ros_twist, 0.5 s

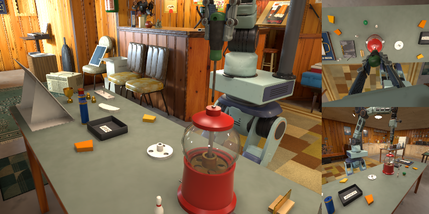R 458 274 455, 1 0 -100, 33 -95 0, 30. Base. Camera 864 665 486, -51 -78 -36, -84 55 0

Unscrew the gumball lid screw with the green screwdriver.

twist: {linear: {x: -0.002, y: -0.004, z: 0.000}, angular: {x: 0.01, y: 0.00, z: -2.12}}
gripper: {position: 0.000}
cmd_vel: {linear: {x: 0.000, y: 0.000}, angular: {z: 0.000}}
